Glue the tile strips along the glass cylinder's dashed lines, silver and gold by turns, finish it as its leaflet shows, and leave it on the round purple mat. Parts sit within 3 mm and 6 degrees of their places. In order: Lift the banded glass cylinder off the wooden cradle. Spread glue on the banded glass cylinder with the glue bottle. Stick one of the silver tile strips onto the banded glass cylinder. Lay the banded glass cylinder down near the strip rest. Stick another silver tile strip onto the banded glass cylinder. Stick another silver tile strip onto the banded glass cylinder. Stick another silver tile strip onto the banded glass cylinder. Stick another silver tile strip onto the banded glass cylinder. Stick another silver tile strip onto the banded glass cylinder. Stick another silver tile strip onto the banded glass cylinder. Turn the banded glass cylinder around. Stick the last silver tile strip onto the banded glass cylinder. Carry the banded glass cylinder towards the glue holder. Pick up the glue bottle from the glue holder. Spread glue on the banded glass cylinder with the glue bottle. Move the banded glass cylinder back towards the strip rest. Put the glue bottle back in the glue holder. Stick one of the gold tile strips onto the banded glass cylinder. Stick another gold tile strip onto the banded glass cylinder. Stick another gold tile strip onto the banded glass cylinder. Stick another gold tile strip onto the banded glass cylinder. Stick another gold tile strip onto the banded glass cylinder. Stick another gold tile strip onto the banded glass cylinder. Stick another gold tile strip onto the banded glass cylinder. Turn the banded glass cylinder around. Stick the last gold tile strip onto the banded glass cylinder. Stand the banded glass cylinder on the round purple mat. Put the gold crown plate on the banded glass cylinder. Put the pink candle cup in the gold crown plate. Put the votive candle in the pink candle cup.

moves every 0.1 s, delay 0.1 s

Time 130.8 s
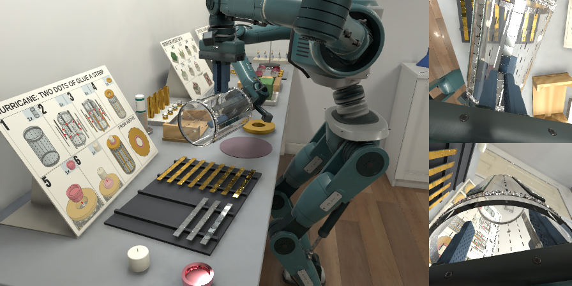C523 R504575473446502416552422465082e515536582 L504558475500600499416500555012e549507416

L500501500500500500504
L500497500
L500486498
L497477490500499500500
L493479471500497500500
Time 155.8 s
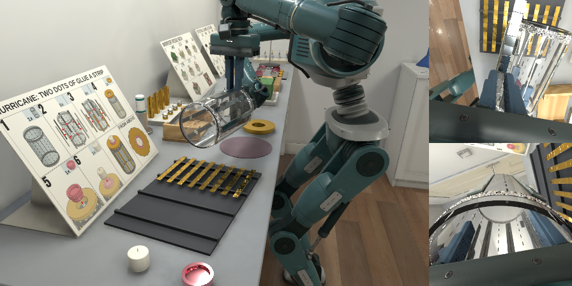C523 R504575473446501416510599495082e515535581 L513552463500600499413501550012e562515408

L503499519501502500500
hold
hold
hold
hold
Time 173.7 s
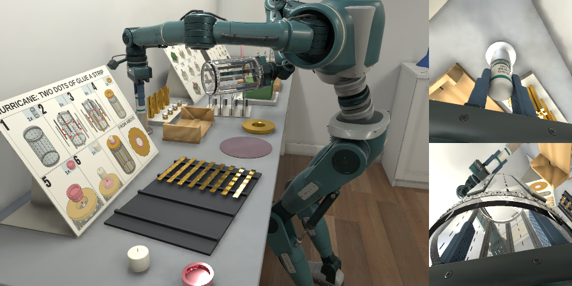C523 R517567559411502454523588458082e560512637 L435585536500600500454500589029e491522487

L501460500
L504455501
L509453503e504478499
L521454506
L533457509
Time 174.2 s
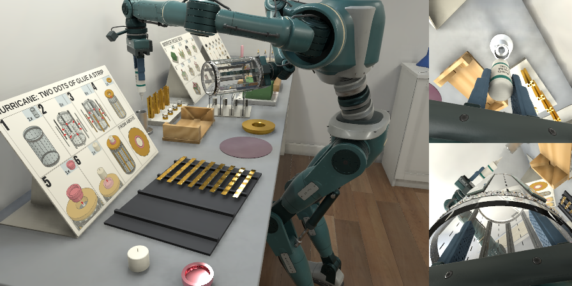C523 R517567559411502454523588458082e560513637 L438562537500600500454500589029e492513486

L540460510
L543462511
L544462512
L544463511
L546466512
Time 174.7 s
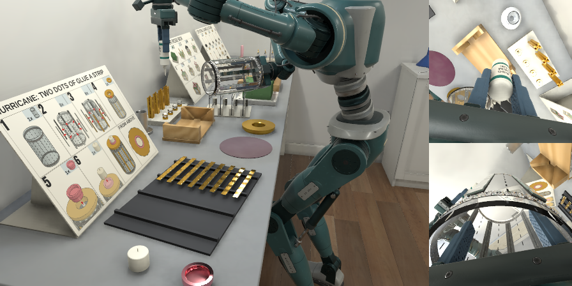C523 R517567559411502454523588458082e560512637 L459541543499600500454499589029e496504480

L547469513
L548474513e506482503
L550479513
L551484514
L551489514
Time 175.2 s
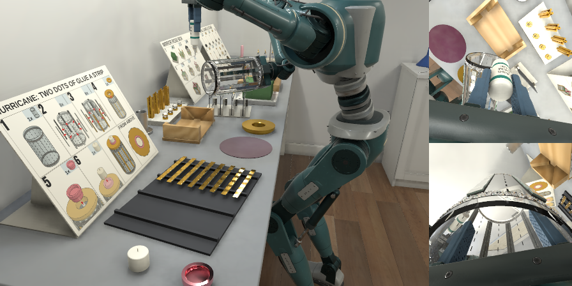C523 R517567559411502454523588458082e560512637 L485527550499600500454499589029e499496480

L551493514
L552496514
L551499514e505485514
L548500514500500499500e506483515
L540501511
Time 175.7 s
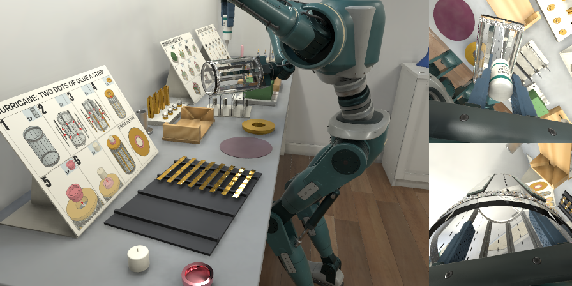C523 R517567559411502454523588458082e560513637 L511524558499600500454500589029e501489486

L530501508
L517500505
hold
hold
hold
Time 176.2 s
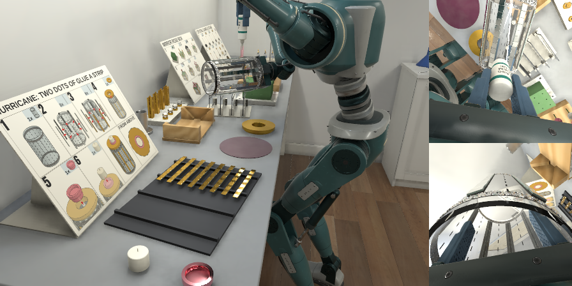C523 R517567559411502454523588458082e560512637 L522524561500600500454500589029e503485491

hold
hold
hold
hold
hold
hold
hold
hold
L501500500
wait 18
L499506502500499500500
L499513503500498500500
L500517502
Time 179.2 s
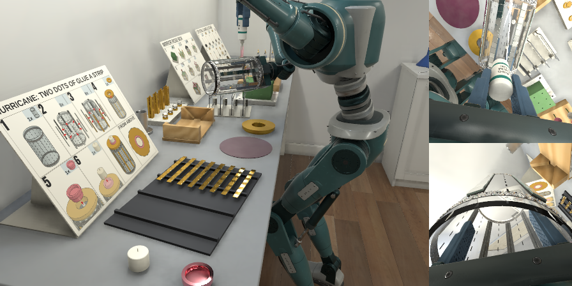C523 R517567559411502454523588458082e560512637 L522525561500600500454500589029e502485491

L500517501
L500510500
hold
L499494499
L494489497
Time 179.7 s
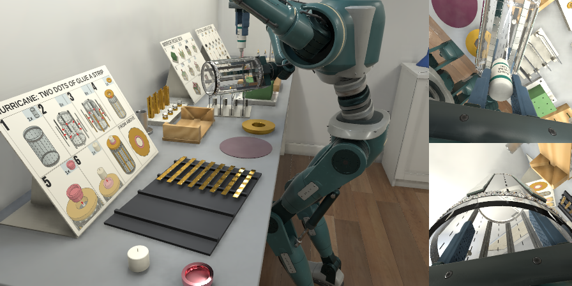C523 R517567559411502454523588458082e560512637 L522531562500600500453500588029e501487491

L480490490
L466495482e499510478
L461500479e499513476
L466503482e499513480
L480508489
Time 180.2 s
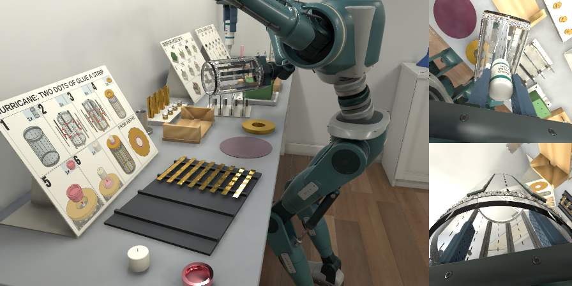C523 R517567559411502454523588458082e560512637 L509528555500600500452500588029e501491483

L493510496
L500507500
hold
L501494500
R500498500497500501500 L501489500
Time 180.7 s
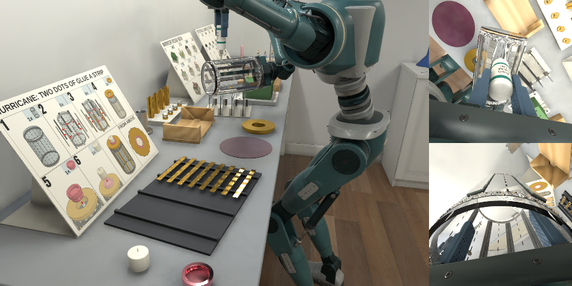C523 R517567559411502454523588458082e560512637 L504532552500600500452500588029e500494480

R500498500488500496500e507521518 L501491500
R500498500477500490500
R500498501469500486500
R501498500465500485500
R501498500466500485500
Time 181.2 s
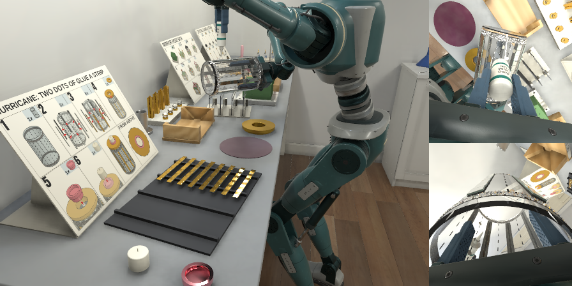C523 R517567559411502454535568435082e564522645 L504529552500600500452500588029e500493480

R500498500472500488500 L501500500
R500498500484500494500 L501505500
R501498500494500499500 L500510499
L500509499
L501502500
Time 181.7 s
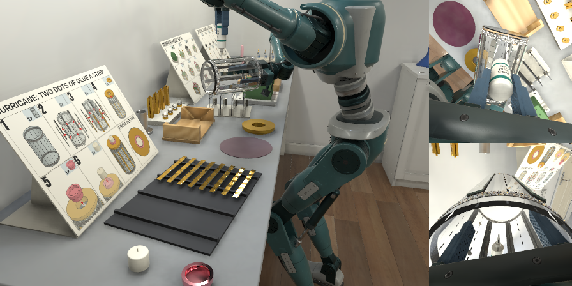C523 R517567559411501454544529415082e569532651 L504531552500600500452500588029e500494480

L502494501
L506489503
L521490510
L535495518e503483520
L539499521e504482523
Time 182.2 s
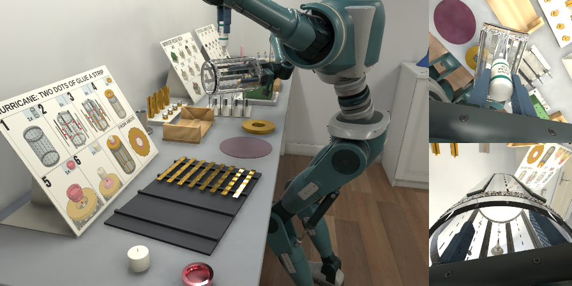C523 R517567559411501454544530416082e568532651 L508528554500600500452500588029e500492483

L535501518e504486522
L521507510e501494513
L508510503
L501508500
L500502500
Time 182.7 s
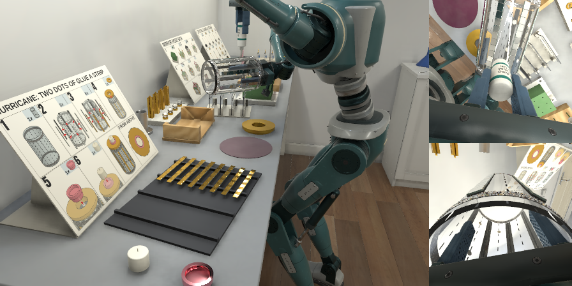C523 R517567559411501454544530416082e568531651 L522531562500600500452500588029e501487491

L500494500
R500498500497500500500 L500489500
R500498500488500495500 L500491500
R500498500477500490500
R500498500468500486500e513526509
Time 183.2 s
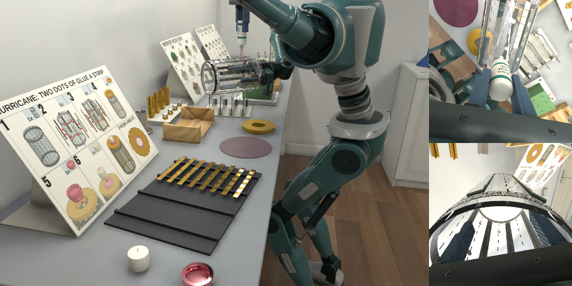C523 R517567559411502454545522414082e569533652 L522528562500600500452500588029e502486491

R500498500464500484500
R501498500466500485500
R501498500472501488500
R501497500483500493500
hold
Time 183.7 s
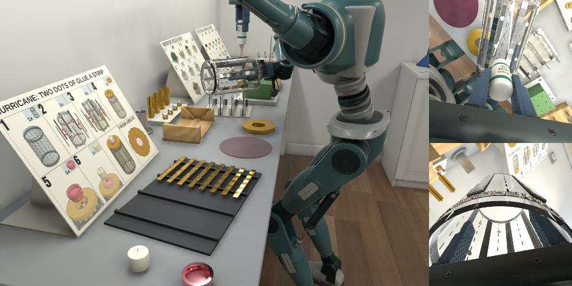C523 R517567559411501454541458419082e577547656 L522528562500600500453500588029e502486491

hold
hold
hold
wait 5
L501501500
L501506501
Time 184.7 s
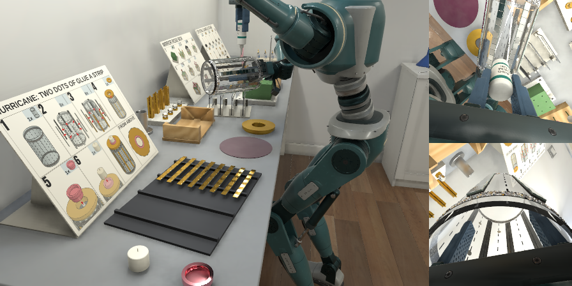C523 R517567559411502454540453421082e577548657 L522528562500600500453500588029e502486491

L501510502
L500507502
L500501501
L499494500
L494489497
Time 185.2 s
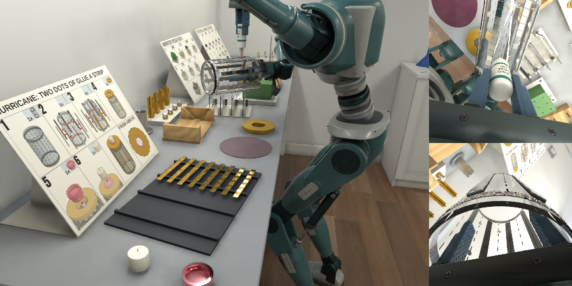C523 R517567559411502454540453421082e577548656 L522531562500600500453500588029e501487492

L480491489
L466496482
L461500480e499513477
Re499500499 L466502482
L480506490
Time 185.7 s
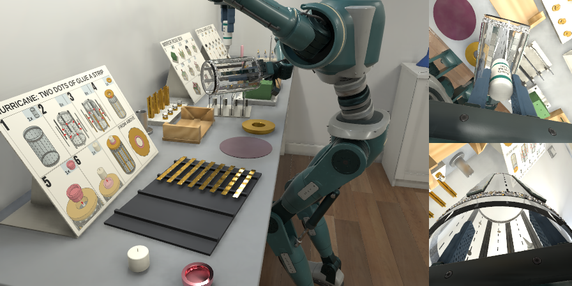C523 R517567559411502454540453421082e577548657 L507528555501600500452500588029e500491484

L493511496
L500508500
hold
L501494500
R500498500497500501500 L501489500
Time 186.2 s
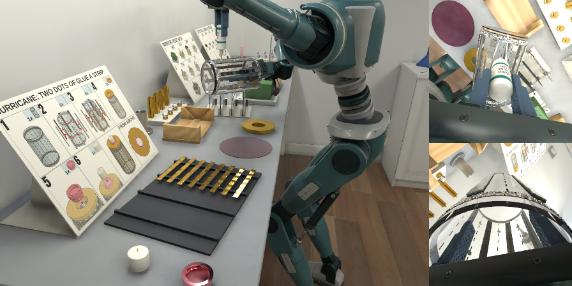C523 R517567559411502454540453421082e577547656 L504531553500600500452500588029e500494481

R500498500487500496500 L501491500
R500498500476501490500
R500498500469500486500e514524501
R501498500465500484500
R501498500466500485500
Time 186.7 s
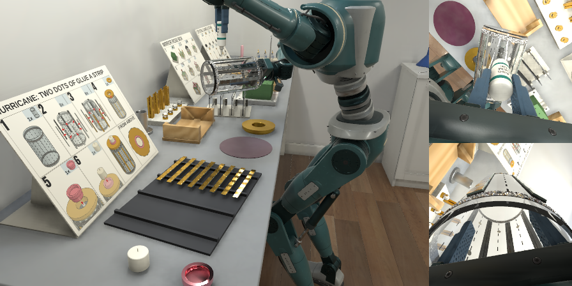C523 R517567559411501454528422444082e581554657 L504528553500600500452500588029e500493481

R501498500471500487500 L500500500
R500498500483500493500e507511498 L500505500
L500511500
L500509500
L501502500
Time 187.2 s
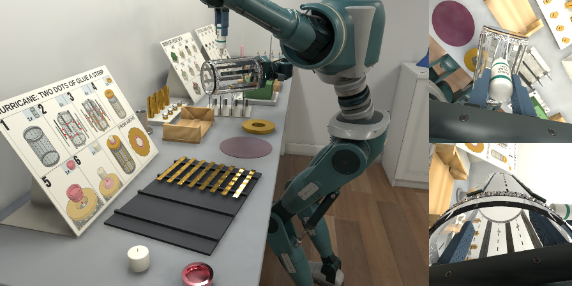C523 R517567559411501454512404473082e586562656 L504531553500600500452500588029e500494481

L503493501
L506488503
L520490511
L535495518e503483520
L540499520e504482523
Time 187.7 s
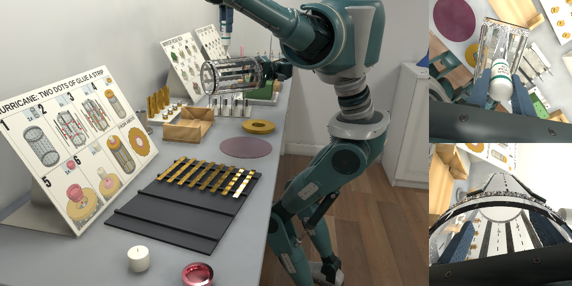C523 R517567559411501454512405473082e586562656 L510528556500600500452500588029e500492483

L535501517e504485522
L521507510
L508511503
L501508500
hold
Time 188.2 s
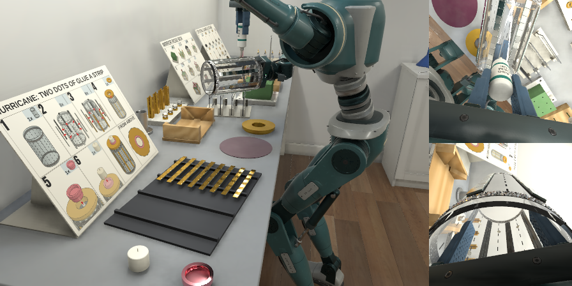C523 R517567559411501454513405473082e586562656 L522531562500600500453500588029e501486492

L500494500
R501498500497500500500 L500489500
R500498500487500496500 L500491500
R500498500476500490500
R500498500469500486500
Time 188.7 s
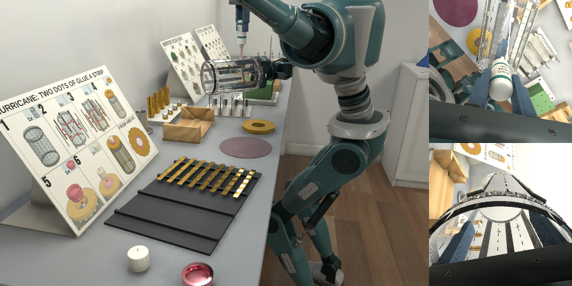C523 R517567559411501454507401485082e587564656 L522528562500600500453500588029e501486492

R501497500465500484500
R501498500466500485500e516523491
R501498500471500488500
R501498499483500493500
hold
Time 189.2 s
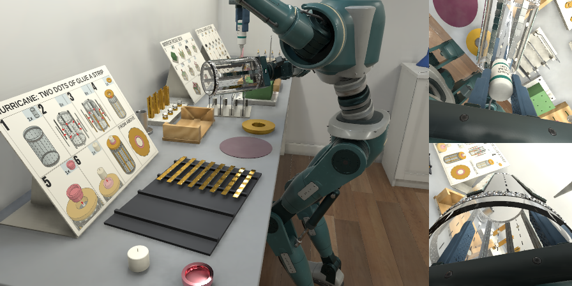C523 R517567559411501454478411540082e596575653 L522528562500600500453500588029e501486492

hold
R500498500
hold
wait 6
L500506500500501500500
L500512500
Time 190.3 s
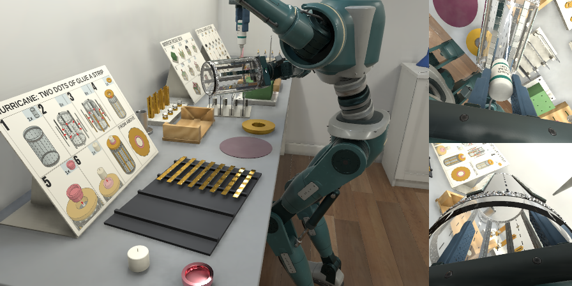C523 R517567559411501454477411541082e596576652 L522528562500600500453500588029e501486492

L500510500499501500500
L500502500
L499494499
L495489497
L480490489
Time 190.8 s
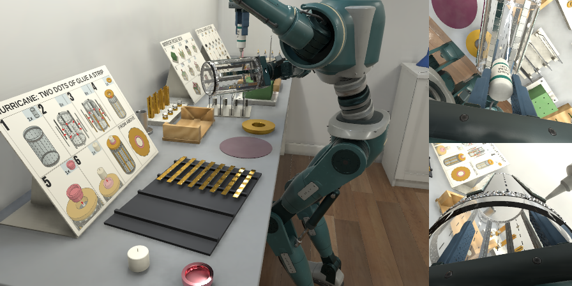C523 R517567559411501454477411541082e596576652 L521531562500600499454501589029e501487492

L465495482e499510477
L460500480
L466503483
L481508490
L493510496500500501500
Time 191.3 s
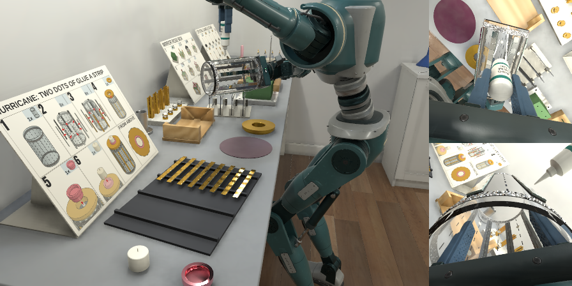C523 R517567559411501454477411541082e596576652 L506529554501600500454501589029e500492482

L500507500
hold
L501494500
R500498500497500501500 L501489500
R500497500487500496500 L501491500
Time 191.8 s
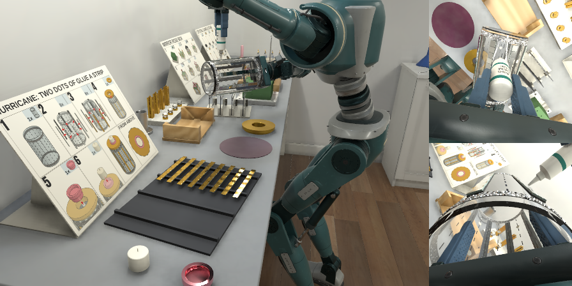C523 R517567559411502454477411541082e596576652 L504531553500600499454500589029e500494481

R500498500476500490500
R501498500468500485500
R501498500465500484500
R501497500466500485500e515519485
R500498500471500487500 L500501500
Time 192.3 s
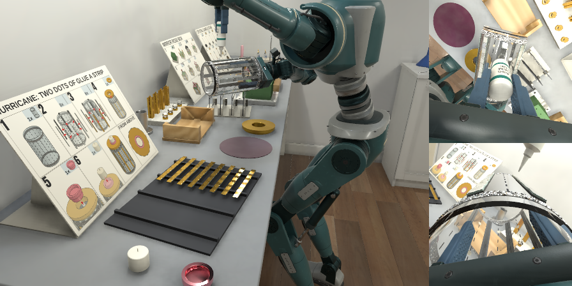C523 R517567559411501454461444573082e603584647 L504529553500600500454500589029e500493481

R500498500483500493500 L500505500
L500510500
L500508500
L501502500
L503494501
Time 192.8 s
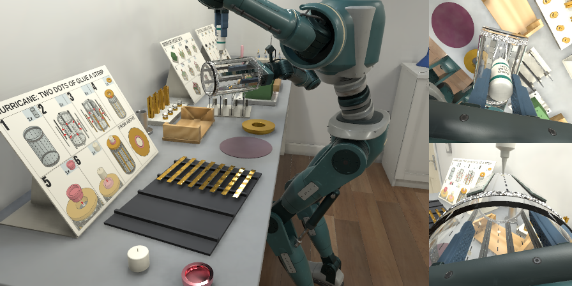C523 R517567559411502454455471585082e606588644 L504532553500600500454500589029e500495481

L507488503e503491504
L521490510e504486511
L535495517e503484519
L539498520e503484523
L535501517e503486522
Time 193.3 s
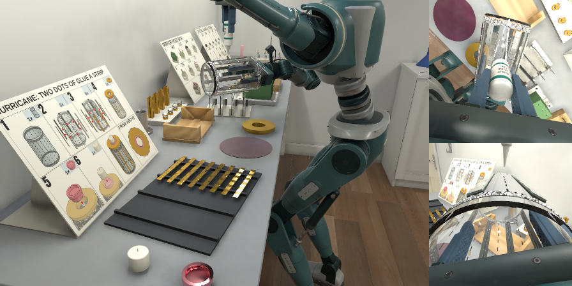C523 R517567559411502454456470585082e606588644 L512528557500600499454500589029e501490486

L522507510
L508511503
L500508500
hold
L500494500
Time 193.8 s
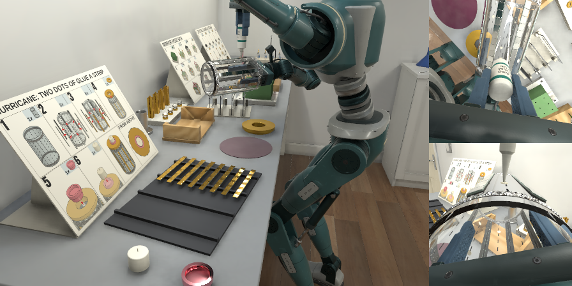C523 R517567559411502454456470585082e606588644 L522532562500600499454500589029e501487492

R501497500497500501500 L501489500
R500497499488500496500 L501491500
R500498499476500490500
R500498500468500486500 L500499500
R501498500465500484500
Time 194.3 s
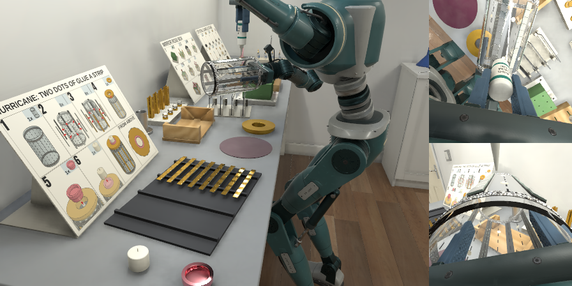C523 R517567559411501454454489588082e608591641 L522529562500600500454500589029e501486492

R501498500466500485500
R501498500471500487500
R500498500483500493500
hold
hold
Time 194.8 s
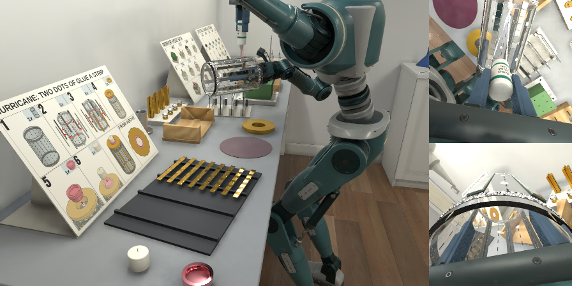C523 R517567559411502454460546579082e615597632 L522528562500600500454500589029e501486492

hold
hold
hold
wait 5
L500506500
L500511499500499500500
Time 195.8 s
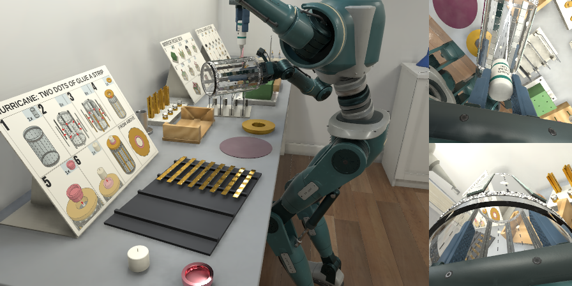C523 R517567559411502454460546579082e615597632 L522529562500600500454500589029e501486492

L500509499
L499502500
L498494500
L494489497
L480491489
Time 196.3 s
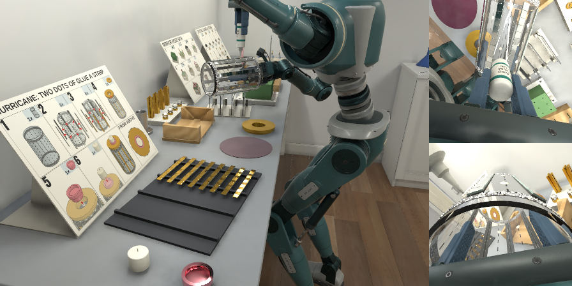C523 R517567559411502454460546579082e615597632 L521530562500600500453500588029e501487492

L466496482e499511477
L461500480e499513475
L466502483e499513480
L480507490500500500500e499510488
L493510496
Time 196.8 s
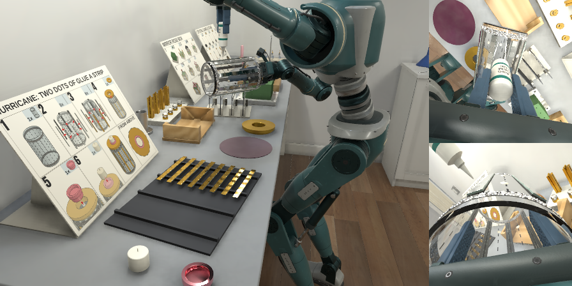C523 R517567559411502454460546579082e615597632 L504529553500600500453500588029e500492482

L500508500
L501502501
L501494500
R500498500497500501500 L501489500
R501498500487500496500e505504493 L501491500
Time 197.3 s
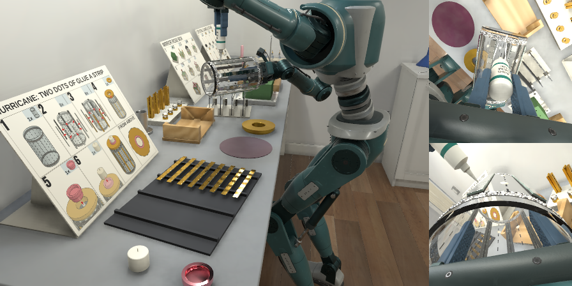C523 R517567559411501454460547579082e614597632 L504530553500600500453500588029e500494481

R501498500476500490500
R500497500468500486500
R500498500465500484500
R500498500466500485500
R501498500471500487500 L500501500
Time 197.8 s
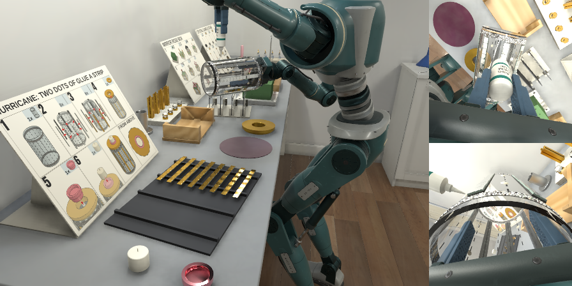C523 R517567559411501454478586545082e619601623 L504529553500600500453500588029e500493481

R501498500483500493500 L500506500
L500510500
L501508500
L501502500
L502494501
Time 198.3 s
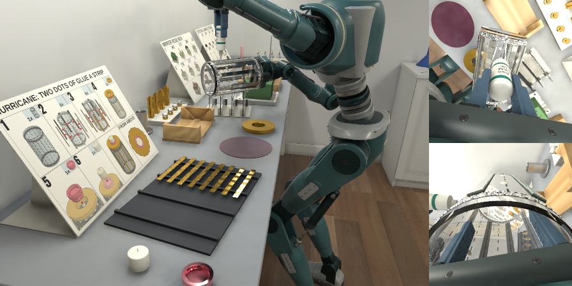C523 R517567559411502454488596527082e622603617 L504532553500600500453500588029e500495481

L506488503
R500498500 L521490510
L535495517
L539499520e504482522
L535501518
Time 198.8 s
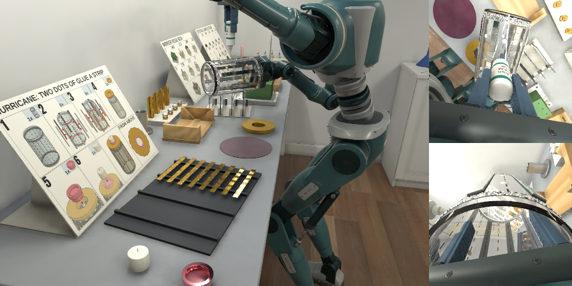C523 R517567559411501454487595527082e622603617 L514529558500600500453500588029e500491486

L522506510
L508510503
L501508500
hold
L500494500
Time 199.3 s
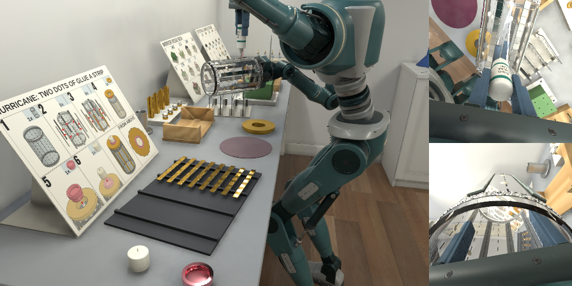C523 R517567559411501454487595527082e622603617 L521532562500600500453500588029e501487492

L500489500
L500491500
hold
hold
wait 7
L495490498
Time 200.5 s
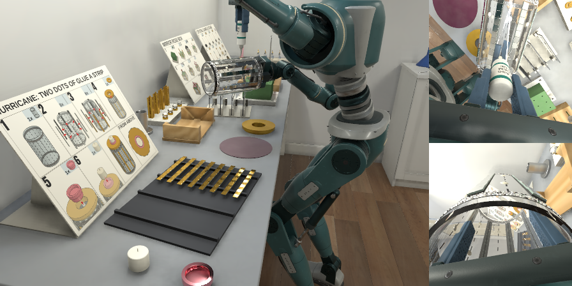C523 R517567559411501454487595527082e622603617 L521529562500600500453500588029e501486492

L486482496
L469486492
L454495487e497511483
L445500484e496514482
L443501483e496515486
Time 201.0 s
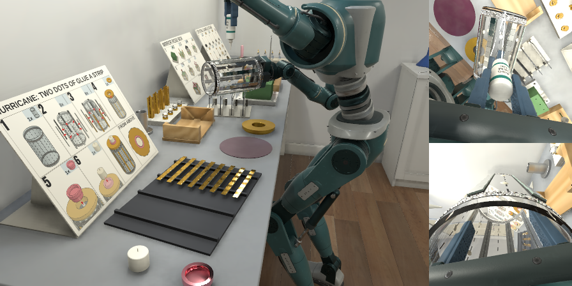C523 R517567559411501454487595527082e622603617 L509524559500600500453500588029e501489487

L443505484e496514489
L444510484
L446516485500501501500
L449521485
L453526487
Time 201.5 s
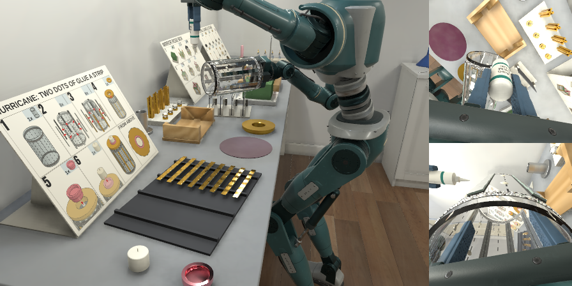C523 R517567559411501454487595527082e622603617 L479528549501600500453500588029e498497481

L456530488
L458533488
L459535489
L460536489e495512504
L461536490
